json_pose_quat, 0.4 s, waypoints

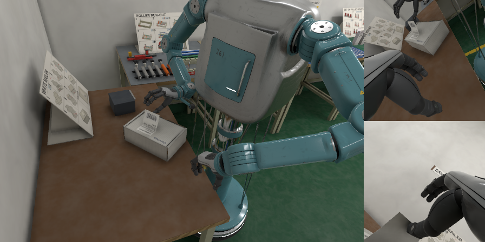R 335 -186 183, 88 -2 -47, 47 7 88, 60, tips 15 9 124, 21 84 125, 4 85 125. L 394 213 164, -1 0 -100, 2 100 0, 60, tips 15 -9 125, 21 -84 126, 4 -84 125. Base. Camera 789 501 766, -53 -58 -62, -77 64 7
{"right": {"position": [0.335, -0.186, 0.183], "rotation": [0.383, 0.588, 0.624, 0.344], "gripper": 0.060, "thumb": [0.015, 0.009, 0.124], "index": [0.021, 0.084, 0.125], "middle": [0.004, 0.085, 0.125]}, "left": {"position": [0.394, 0.213, 0.164], "rotation": [0.003, -0.008, -1.000, 0.002], "gripper": 0.060, "thumb": [0.015, -0.009, 0.125], "index": [0.021, -0.084, 0.126], "middle": [0.004, -0.084, 0.125]}, "base": [0.000, 0.000, 0.000]}

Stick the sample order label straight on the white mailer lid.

{"right": {"position": [0.325, -0.189, 0.177], "rotation": [0.368, 0.567, 0.640, 0.366], "thumb": [0.016, 0.009, 0.125]}, "left": {"position": [0.376, 0.161, 0.162], "rotation": [0.012, 0.024, -1.000, 0.002], "gripper": 0.038, "thumb": [0.015, -0.020, 0.125], "index": [0.021, -0.074, 0.126], "middle": [0.004, -0.072, 0.125]}}
